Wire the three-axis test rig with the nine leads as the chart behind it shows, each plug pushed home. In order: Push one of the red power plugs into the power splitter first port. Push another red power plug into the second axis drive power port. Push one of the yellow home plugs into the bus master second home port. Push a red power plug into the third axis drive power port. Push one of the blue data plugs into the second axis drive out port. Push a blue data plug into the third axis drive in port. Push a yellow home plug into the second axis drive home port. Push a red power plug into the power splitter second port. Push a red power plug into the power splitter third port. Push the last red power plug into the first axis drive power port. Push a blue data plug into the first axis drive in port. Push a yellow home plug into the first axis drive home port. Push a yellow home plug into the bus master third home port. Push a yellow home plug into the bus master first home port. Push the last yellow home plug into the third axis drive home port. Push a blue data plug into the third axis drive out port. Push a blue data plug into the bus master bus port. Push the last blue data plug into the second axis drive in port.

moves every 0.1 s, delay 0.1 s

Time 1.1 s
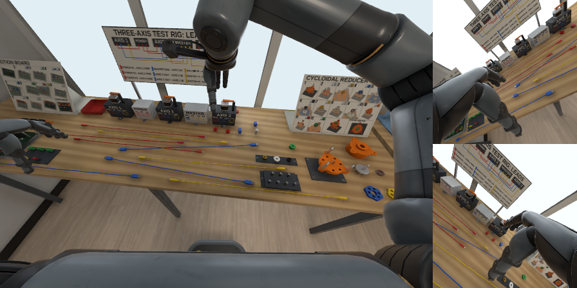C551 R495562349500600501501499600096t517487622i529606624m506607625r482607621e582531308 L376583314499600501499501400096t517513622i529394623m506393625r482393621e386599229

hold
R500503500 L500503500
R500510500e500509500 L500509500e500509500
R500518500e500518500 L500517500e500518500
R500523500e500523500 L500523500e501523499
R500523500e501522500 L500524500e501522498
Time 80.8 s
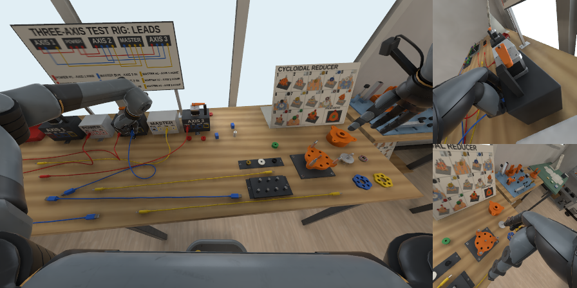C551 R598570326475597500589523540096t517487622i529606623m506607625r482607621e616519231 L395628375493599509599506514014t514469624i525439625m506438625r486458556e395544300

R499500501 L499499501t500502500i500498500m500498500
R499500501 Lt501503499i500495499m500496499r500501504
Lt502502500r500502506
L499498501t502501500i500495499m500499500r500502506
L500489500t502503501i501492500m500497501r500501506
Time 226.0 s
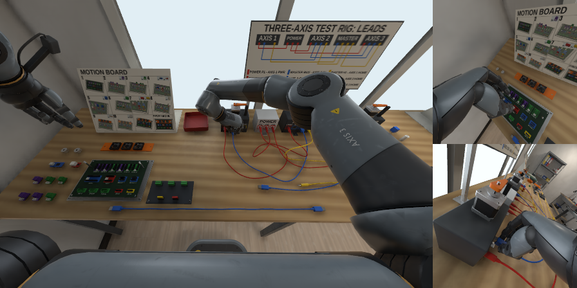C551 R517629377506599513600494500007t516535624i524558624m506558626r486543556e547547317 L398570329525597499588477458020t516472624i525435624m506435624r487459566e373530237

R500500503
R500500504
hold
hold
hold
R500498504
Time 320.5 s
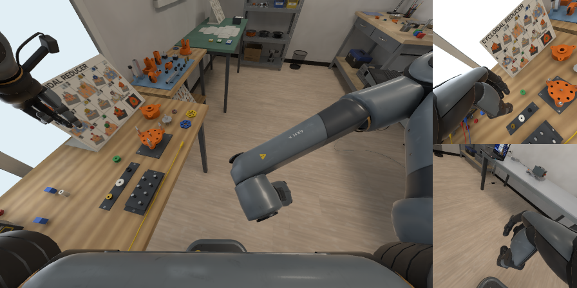C551 R538621297490597524598506519012t517527607i526566609m506543575r487540566e585531306 L398569328525597499588477458020t516472624i525435624m506435624r487459566e373530237

R499500500 B500500542
B500500546
L499500499 B500500550
R500499500 B500500554
B500500558
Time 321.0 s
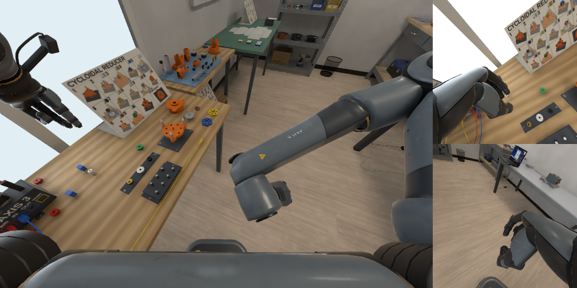C551 R537621297490597523598506519012t517527607i526566609m506543575r487540566e585531306 L397570328525597499588477458020t516472624i525435624m506435624r487459566e373530236

B500500562
B500500565
B500500568
B500500571
B500500574
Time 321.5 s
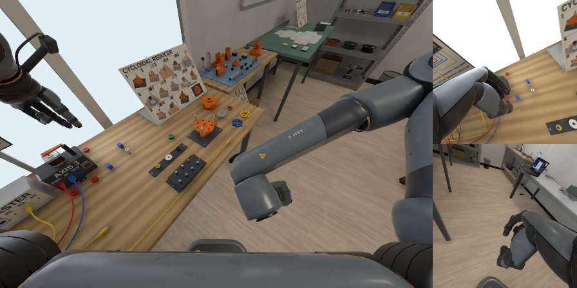C551 R537621297490597523598506519012t517527607i526566609m506543575r487540566e585531306 L397570328525597499588477458020t516472624i525435624m506435624r487459566e373530236

R500500500 B500500576
B500500579
B500500581
L499499499 B499501583
B499501585
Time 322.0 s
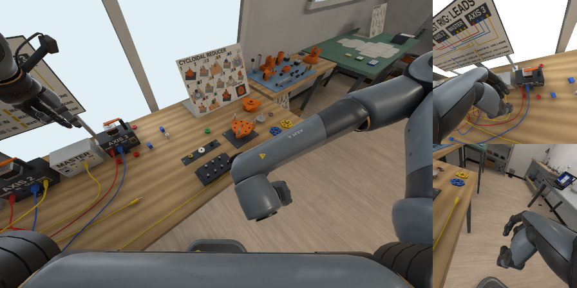C551 R537621297490597523598506519012t517527607i526566609m506543575r487540566e585531306 L397570328525597499588477458020t516472624i525435624m506435624r487459566e373530236

B500501587
B500501587
B500501588
R500500500 B500501589
B500501590
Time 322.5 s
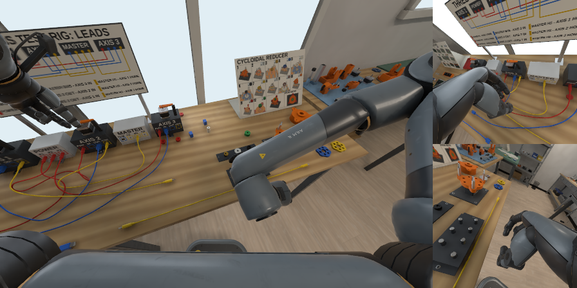C551 R537621298490597523598506519012t517527607i526566609m506543575r487540566e585531306 L397569328525597499588477458020t516472624i525435624m506435624r487459566e373531236

B500501589
B500501589
B499501589
B499501588
B500501587
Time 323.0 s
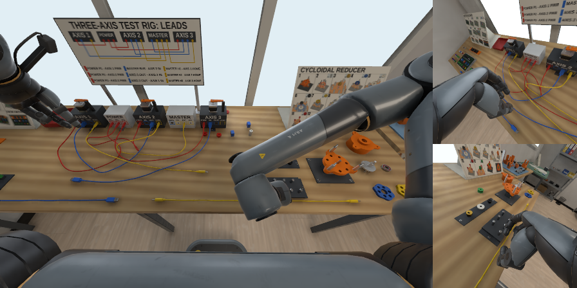C551 R537621298490597523598506519012t517527607i526566609m506543575r487540566e585531306 L397569328525597499588477458020t516472624i525435624m506435624r487459566e373531236

B500501587
B499501585
B499501583
L501500499 B499501581
B499501579
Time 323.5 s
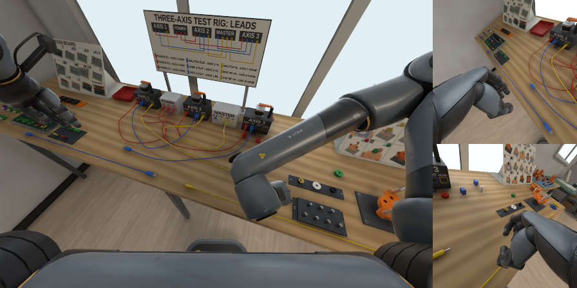C551 R537621298490597523598506519012t517527607i526566609m506543575r487540566e585531306 L397569328525597499588477458020t516472624i525435624m506435624r487459566e373531236

B499501577
B500501575
B500501572
B499501568
B499501565
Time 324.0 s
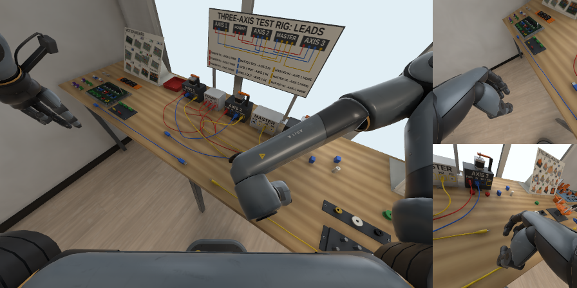C551 R537621297490597523598506519012t517527607i526566609m506543575r487540566e585531306 L397570328525597499588477458020t516472624i525435624m506435624r487459566e373531236

B499501562
B499501558
B499501554
L501500501 B499501551
B499501547
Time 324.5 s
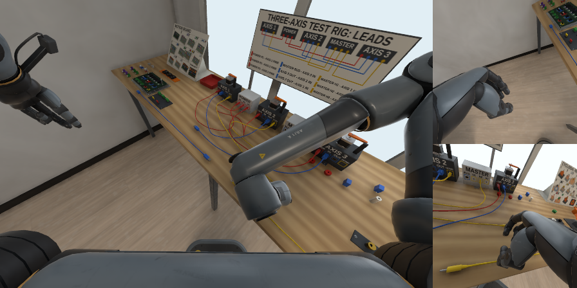C551 R537621298490597523598506519012t517527607i526566609m506543575r487540566e585531306 L397570328525597499588477458020t516472624i525435624m506435624r487459566e373530236

B500501543
B500501538
R501500500 B499501533
B499501529
R501500499 B499501526
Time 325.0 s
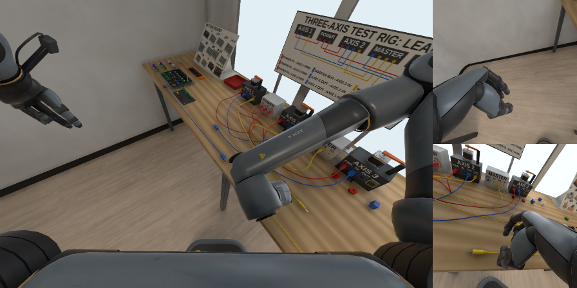C551 R538621297490597523598506519012t517527607i526566609m506543575r487540566e586531306 L397570328525597499588477458020t516472624i525435624m506435624r487459566e373530236

L501499500 B500501521
B500501516
L501500501 B499501511
L501500501 B499501506
R501500499
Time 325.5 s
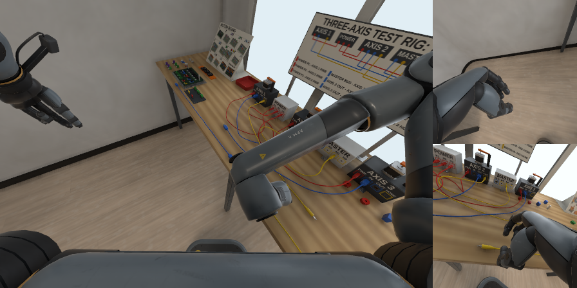C551 R538621297490597523598506519012t517527607i526566609m506543575r487540566e586531306 L398570328525597499588477458020t516472624i525435624m506435624r487459566e373530237

Re497498500
hold
hold
hold
hold
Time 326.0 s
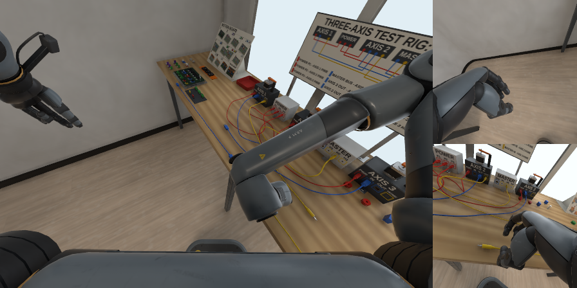C551 R538621297490597524598505519012t517527607i526566609m506543575r487540566e585530306 L398569329525597499588477458020t516472624i525435624m506435624r487459566e373530237

R496507503 B500500500
R491513507
R493510506
hold
hold
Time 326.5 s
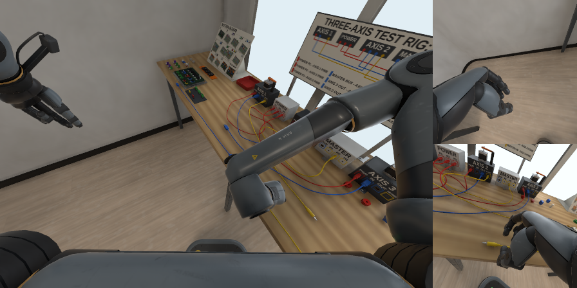C551 R535625299490597523598505519012t517527607i526566609m506543575r487540566e582533308 L398570328525597499588477458020t516472624i525435624m506435624r487459566e373530237

hold
hold
hold
hold
R501507503501501500500
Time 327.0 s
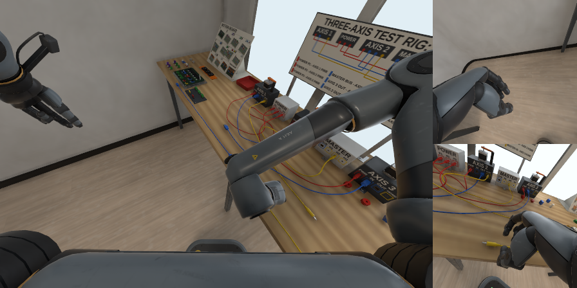C551 R535625299490597523598506519012t517527607i526566609m506543575r487540566e582533308 L398569329525597499588477458020t516472624i525435624m506435624r487459566e373530237

R503515505
R504521507500502500500
R505524509
R503526508500501500500
R502525505
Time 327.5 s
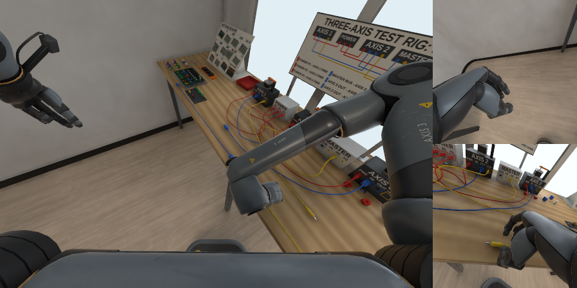C551 R537636303491597524599505516012t517527607i526566609m506543575r487540566e581540310 L398569329525597499588477458020t516472624i525435624m506435624r487459566e373530237

R501517502
R500508501
hold
R500501500
Rt500499500i500499500
R500500500t501503499i500495499m500500498r500500499
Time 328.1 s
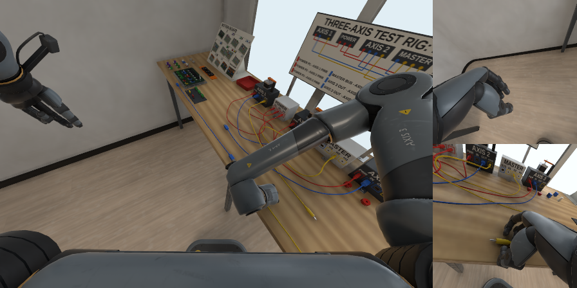C551 R537641304491597524599505516012t517527607i526566608m506543575r487540566e580543311 L398569329525597499588477458020t516472624i525435624m506435624r487459566e373530237

Rt501507498i499492497m500500497r500500497
Rt501510497i499491496
Rt499498501i500504501m500500501r500500501
R500502500t499495502
R500504500t499493502i500508503
